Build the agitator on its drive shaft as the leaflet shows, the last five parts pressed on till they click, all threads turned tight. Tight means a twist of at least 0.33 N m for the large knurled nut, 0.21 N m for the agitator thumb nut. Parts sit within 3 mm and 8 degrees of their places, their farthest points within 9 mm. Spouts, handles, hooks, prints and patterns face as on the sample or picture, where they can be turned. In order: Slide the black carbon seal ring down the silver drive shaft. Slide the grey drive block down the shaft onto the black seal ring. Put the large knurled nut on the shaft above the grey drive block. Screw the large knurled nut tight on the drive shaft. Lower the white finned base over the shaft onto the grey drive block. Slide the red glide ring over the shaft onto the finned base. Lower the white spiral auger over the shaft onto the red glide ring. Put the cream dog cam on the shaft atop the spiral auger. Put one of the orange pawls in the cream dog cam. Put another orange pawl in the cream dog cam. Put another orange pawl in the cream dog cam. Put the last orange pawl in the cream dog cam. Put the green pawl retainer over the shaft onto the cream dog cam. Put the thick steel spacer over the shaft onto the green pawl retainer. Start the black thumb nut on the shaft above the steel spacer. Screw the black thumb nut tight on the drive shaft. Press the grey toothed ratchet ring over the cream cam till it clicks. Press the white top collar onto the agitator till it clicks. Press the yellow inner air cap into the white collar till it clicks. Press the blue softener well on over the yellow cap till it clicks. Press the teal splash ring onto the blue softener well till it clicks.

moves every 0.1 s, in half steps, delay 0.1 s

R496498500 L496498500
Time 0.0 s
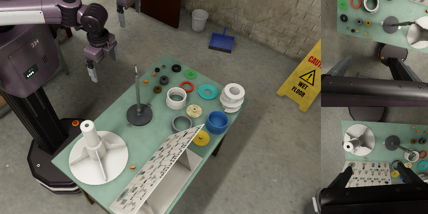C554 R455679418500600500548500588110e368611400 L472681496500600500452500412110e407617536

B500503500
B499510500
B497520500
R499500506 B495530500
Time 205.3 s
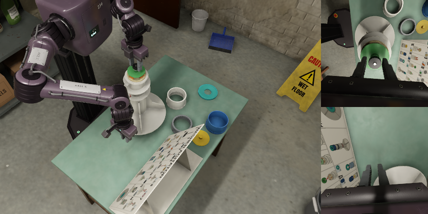C554 R468764394500600500422500562015e400665389 L479712454499600500587500451037e482621531

L498500502500396498500
L498500504500394500500
L500498504500396500500
L500498504500396500500
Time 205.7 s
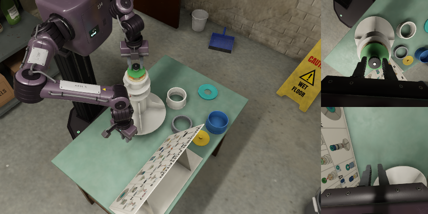C554 R468764394500600500422500562015e400665389 L479712454500600500596500529037e488627529

L500500504500394500500e511514491
L498500502500394500500e503506492
L498498502500396500500e499502494
L498498504500396500500e494498495
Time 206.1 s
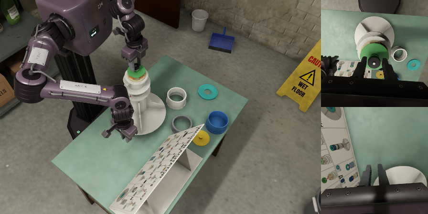C554 R468764394500600500422500562015e400665389 L479712454500600500545500589037e490628529

L500498504500394500500e498502496
L500500504500396500500e498502496
L500500504500396500500e499502494
L498498504500394500500e499502494
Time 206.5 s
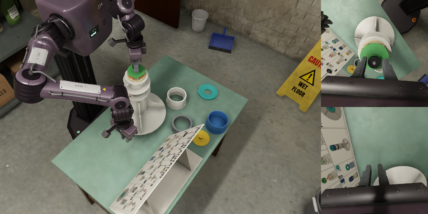C554 R468764394500600500422500562015e400665389 L479712454500600500467500594037e490628529

L498498502500394500500e499502494
L500498502500396500500e501504494
L500500504500396500500e499502494
L498500504500394500500e501504494
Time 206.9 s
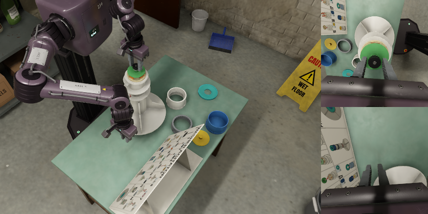C554 R468764394500600500422500562015e400665389 L479712454500600500409500541037e490628529

L498498504500398500485e498502496
L500498504500416500500
L500500504500436500500e494496497
L500500502500466500500
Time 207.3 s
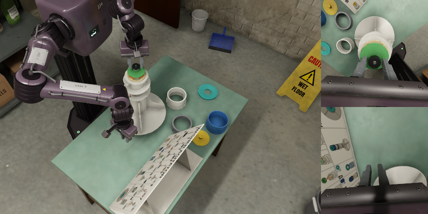C554 R468764394500600500422500562015e400665389 L479712454500600500402500478036e490628529

L498498504500494500500
L500498504500524500500
L500498504500550500500
L500498504498576500500
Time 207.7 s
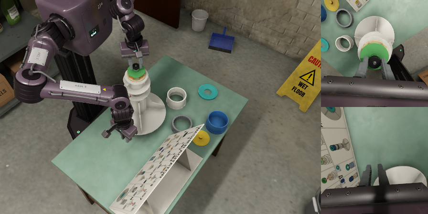C554 R468764394500600500422500562015e400665389 L479712454500600500400500493029e489627529

L500498504500598500490
L500498504500606500500
L498498504500606500500
L498498504500606500500e470478501
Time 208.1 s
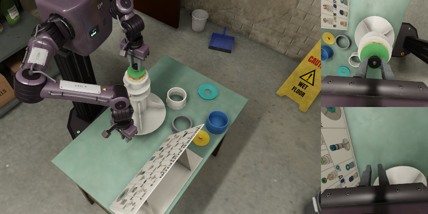C554 R468764394500600500422500562015e400665389 L479712454500600500424500565029e484623530

L498498504500606500500
L498498504500606500500
L498498504500606500500e466484501
L498498504500606500500
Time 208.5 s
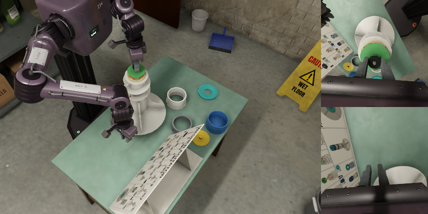C554 R468765394500600500422500562015e400665389 L479712454500600500495500600029e477618531

L498498504500606500500
L498498504500606500500
L497498506500606500500e488496495
L497498506500606500500e501502494
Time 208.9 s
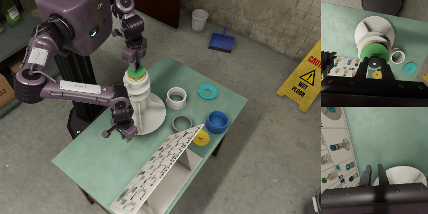C554 R468764394500600500422500562015e400665389 L479712453500600500569500572029e472616532

L497498506500606500500e505504494
L499498506500606500500e503504494
L499498506500606500500e503504492
L499498506500606500500e501502494
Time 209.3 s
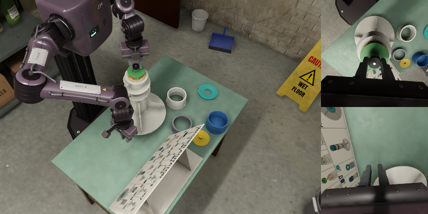C554 R468764394500600500422500562015e400665389 L479712453500600500600500498029e473616532

L499498506500606500500e497502494
L499498506500606500500e499504494
L499498506500606500500e503504492
L499498506500606500500e503504492
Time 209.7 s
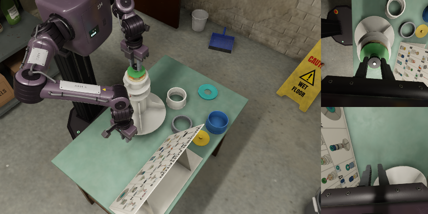C554 R468764394500600500422500562015e400665389 L479712453500600500567500426029e472616532

L499498506500604500500e503504492
L500498504500606500500e499504494
L500498504500606500500e497502494
L500498504500606500500
